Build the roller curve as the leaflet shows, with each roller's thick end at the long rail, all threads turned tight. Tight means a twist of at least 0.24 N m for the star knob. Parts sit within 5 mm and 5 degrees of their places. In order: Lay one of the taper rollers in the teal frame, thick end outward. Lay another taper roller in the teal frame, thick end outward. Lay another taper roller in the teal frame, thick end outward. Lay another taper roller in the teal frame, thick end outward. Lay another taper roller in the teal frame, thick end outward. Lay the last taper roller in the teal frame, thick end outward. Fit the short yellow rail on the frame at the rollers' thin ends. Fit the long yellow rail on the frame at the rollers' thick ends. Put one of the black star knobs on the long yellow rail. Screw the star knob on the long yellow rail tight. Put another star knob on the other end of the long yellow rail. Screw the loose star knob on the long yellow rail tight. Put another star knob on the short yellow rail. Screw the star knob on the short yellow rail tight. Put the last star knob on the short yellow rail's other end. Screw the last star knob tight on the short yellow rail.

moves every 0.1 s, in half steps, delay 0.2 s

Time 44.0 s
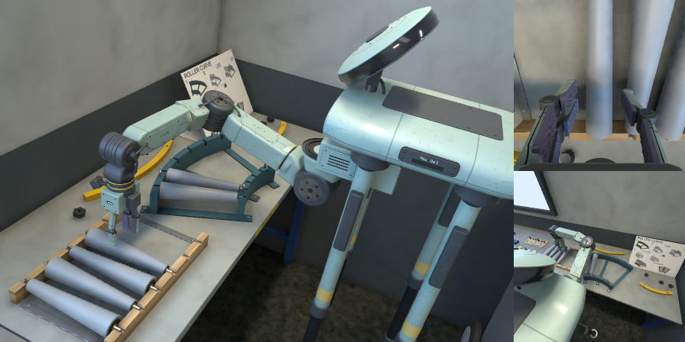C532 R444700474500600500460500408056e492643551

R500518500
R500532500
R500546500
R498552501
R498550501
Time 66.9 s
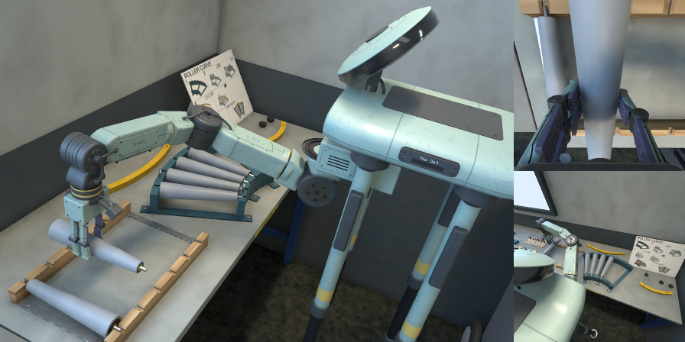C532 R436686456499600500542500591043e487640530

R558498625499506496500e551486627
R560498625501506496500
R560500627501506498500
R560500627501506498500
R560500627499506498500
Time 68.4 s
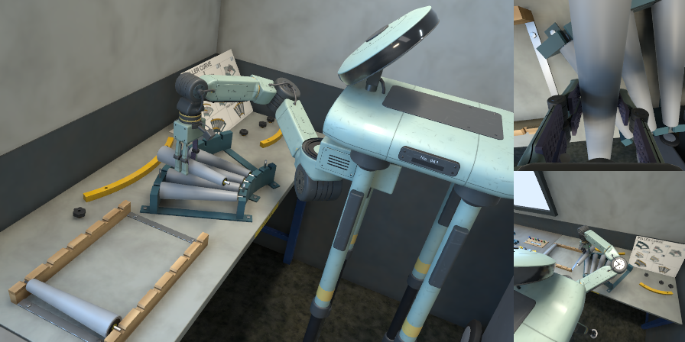C532 R481685551502600498555501584043e553645601

R558498625501504498500e607492503
R556498624501504498500e599490497
R559498623501506498500e588502496
R557506620500506500500e579508493
R553518613501506498500e570492487
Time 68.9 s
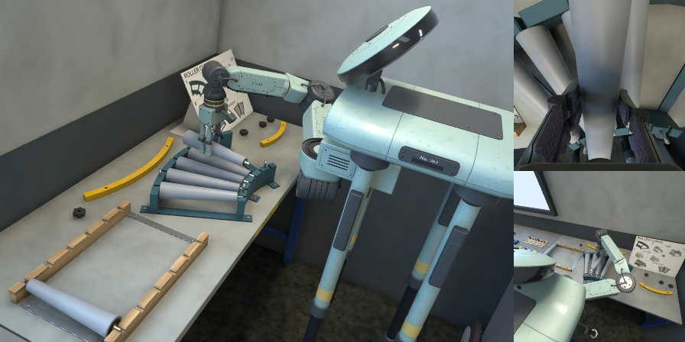C532 R496685583503600497558500581043e580644602

R540540586e550502491
R527562560e535524500
R512566530e517534505
R504546509e507524504
R500520500e501510502
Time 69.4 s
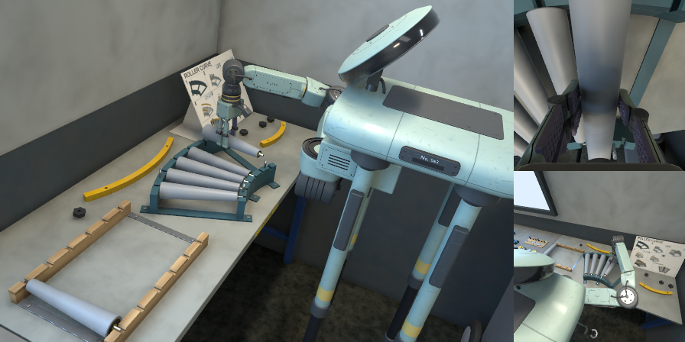C532 R505697603504600497560500580043e592648601

R499504498e502502501
Re500498500
R498498499500502500500
hold
hold
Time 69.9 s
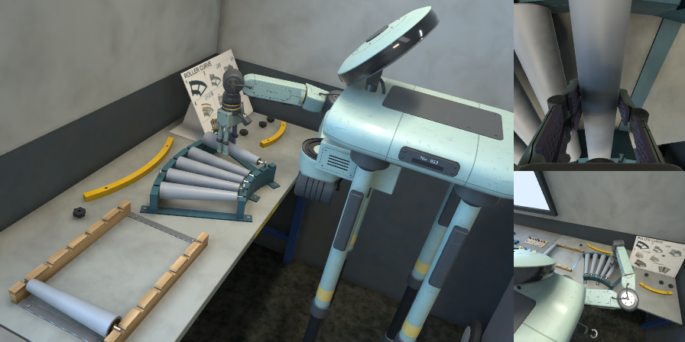C532 R505700603504600497560500580043e592650601

R501500498
R501506498
R500516500
R500524500
R500526500
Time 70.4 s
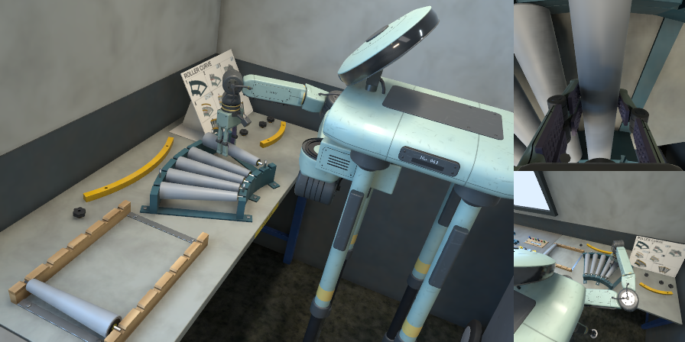C532 R505703603504600497561500579043e592650602

R500524500
R500518500
R500512500
hold
hold
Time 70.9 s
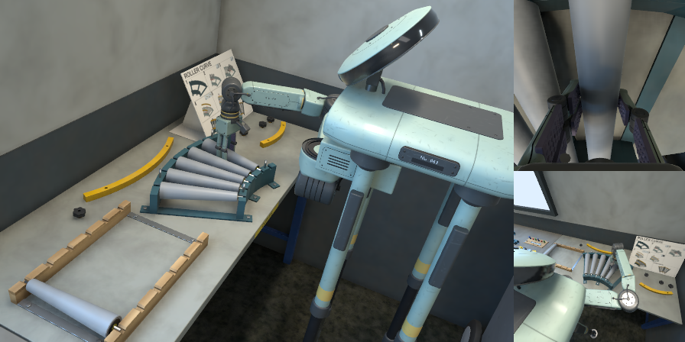C532 R505708603504600497561500579043e593653602

hold
R500500500499500502510
R500500500499500502508
R500500500500500500500
hold
hold
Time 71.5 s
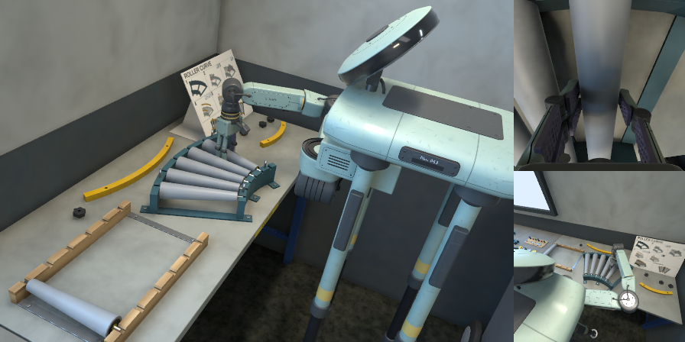C532 R505708603503600497561500579052e593654602

hold
R500482500
R501462498500500500504
R499432496
R495416488
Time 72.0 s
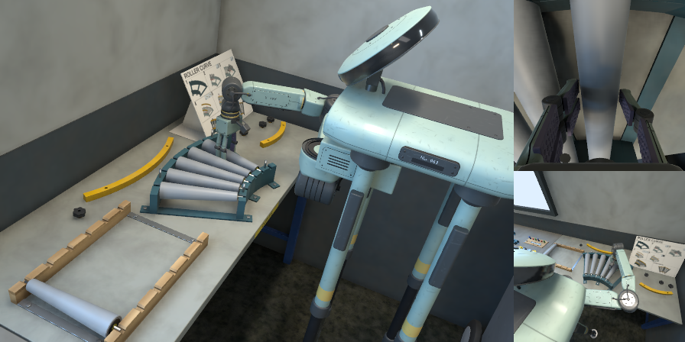C532 R505703603504600497561500579053e593652602

R485424465500498500500
R472454436
R460480406500496500500
R452494384500496500500e444472501
R449500373500494500500e432470499
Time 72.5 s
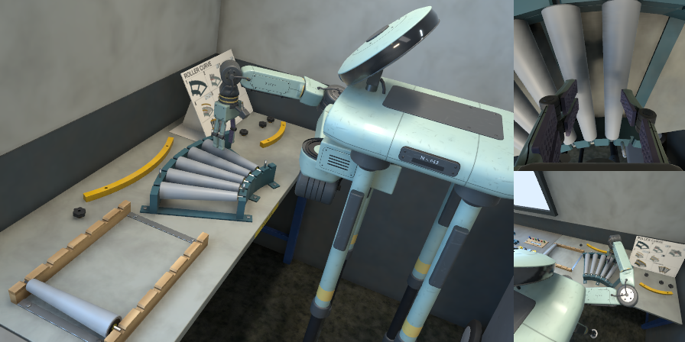C532 R500690591504600497560500580056e587644601

R448500375499494502500e422472497
R449500373e415474492
R447500371499496502500e403482491
R449502373499496502500e390506494
R448500375499494502500e383508486
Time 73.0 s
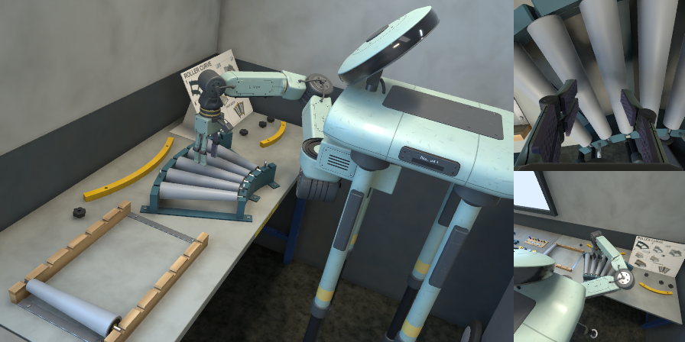C532 R487690559503600498556500583056e566636600

R448502375498494501500e380506474
R447500373e373512464
R448500377499496502500e378510455
R447500373499494502500e382494440
R450500376499494502500e392494432
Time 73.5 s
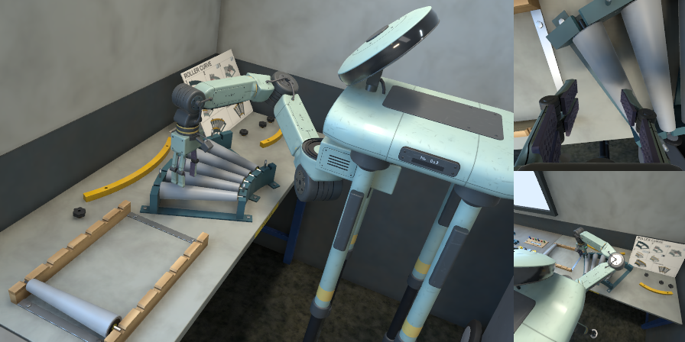C532 R472690524503600499552500585056e534638592

R450500376499496502500e386516424
R448502375499496502500
R448500377499496502500
R448498377499494502500
R448500375499494502500
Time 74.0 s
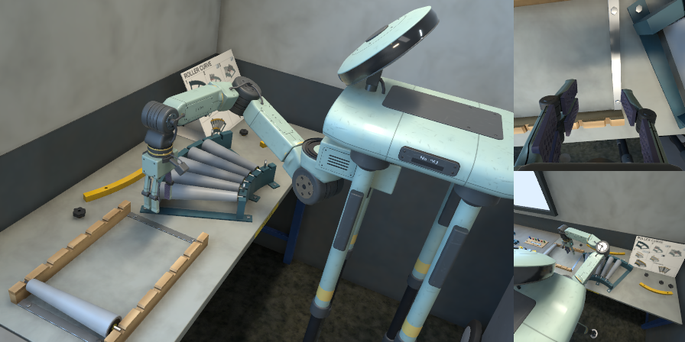C532 R459690492502600499549499587056e507639571

R446502375499496504500
R447500379499496504500
R447498379499494504500
R446500375499494502500
R446502375499496502500
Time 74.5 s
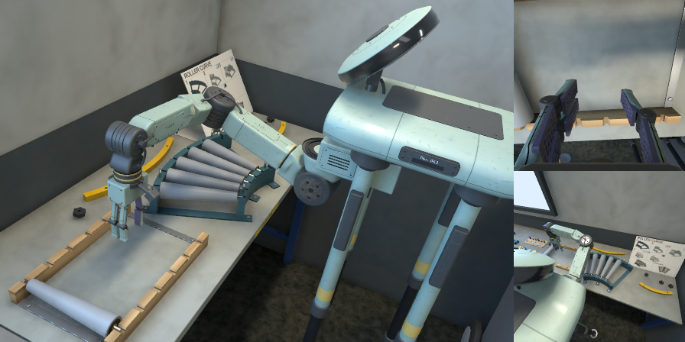C532 R446690460502600500544500590056e490639542

R446500376499496504500
R448500381499496504500
R452506391501496504500
R460528414501496502500e512518385
R472548444
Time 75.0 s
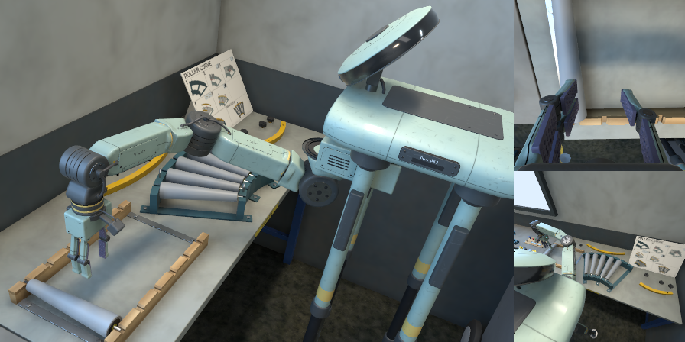C532 R434691429501600500541499591056e485644505

R482550476
R491542495
R495524503
hold
hold
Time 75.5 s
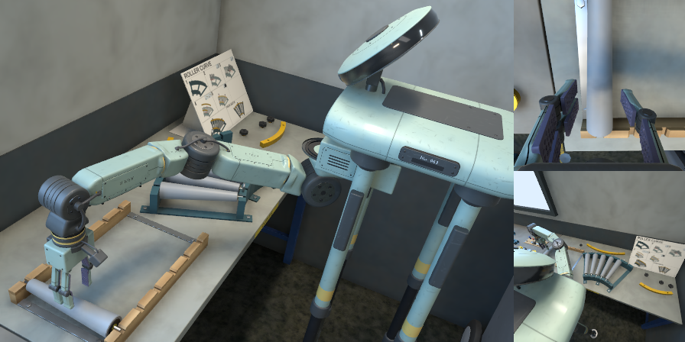C532 R431701424500600501541499591056e486649495

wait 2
R500506500
R500516500
R499534502
R499546502
R500554500
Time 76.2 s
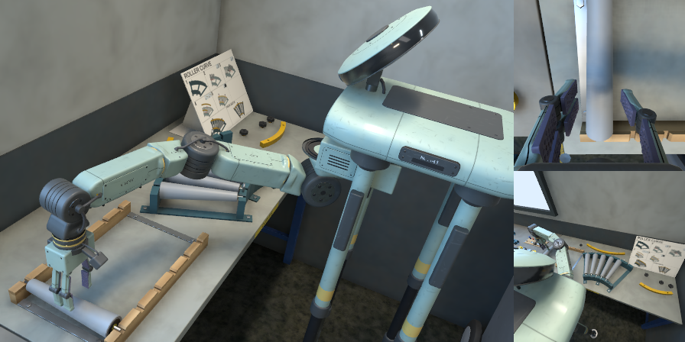C532 R431704424500600500541500591056e485650496

R500552500
R500540500
R500524500
R500510500
hold
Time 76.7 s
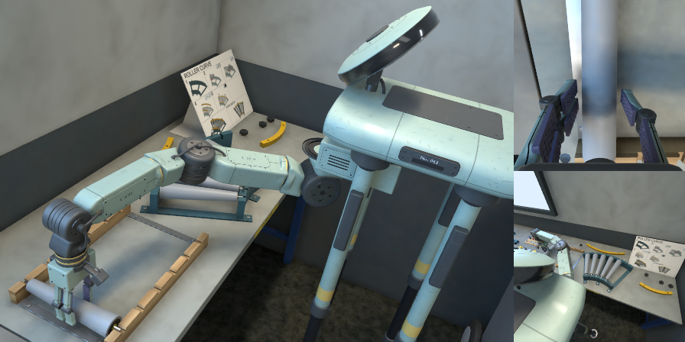C532 R431714424500600501541499591056e484655497

hold
R500500500500500500476
hold
hold
hold
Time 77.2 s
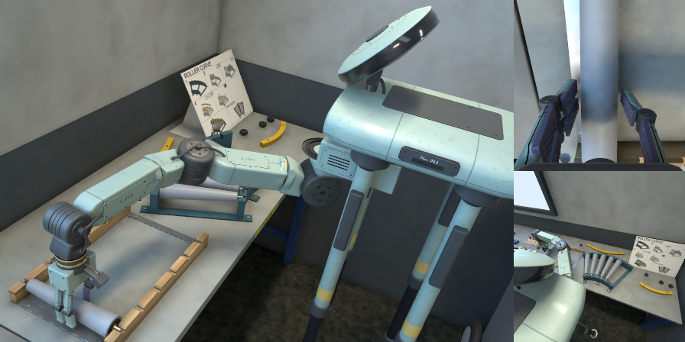C532 R431715424500600500541500591049e484655497

hold
hold
hold
hold
hold
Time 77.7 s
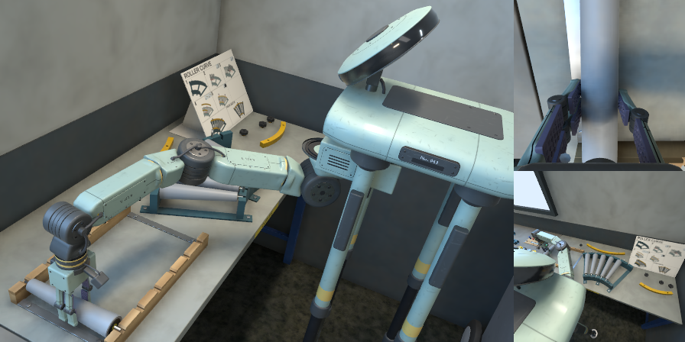C532 R431715424500600500541500591043e484655497

hold
R500482500
R500458500
R500418500
R501390502
R509382519499510502500
R519394543500524500500
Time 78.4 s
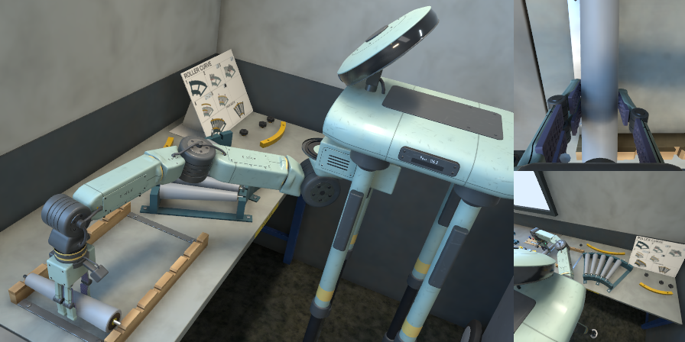C532 R431705424500600500541500591043e486649496

R533422580498542499500
R547456607499556498500
R554484624499564498500
R558494631501568496500e521480654
R560498633501568496500e531490648
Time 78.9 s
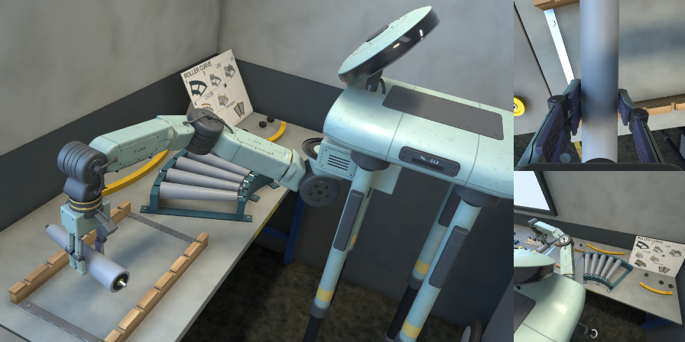C532 R439686441499600499567501574043e488636521

R558500631499568496500e533510640
R557498628499568496500e545508633
R557498630501570496500
R558498633501570496500e572496620
R559498629501568496500e573516616
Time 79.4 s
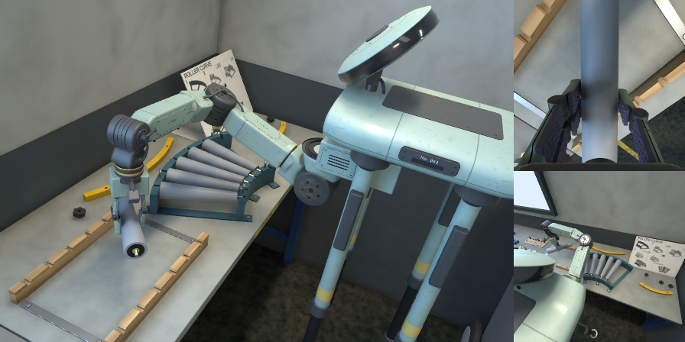C532 R455685477500600499599500517043e498635557

R559500629501568498500e583516611
R557500628501568496500e596502600
R558498631501570496500e613494592
R559498629499568496500e620494582
R558498627501566496500
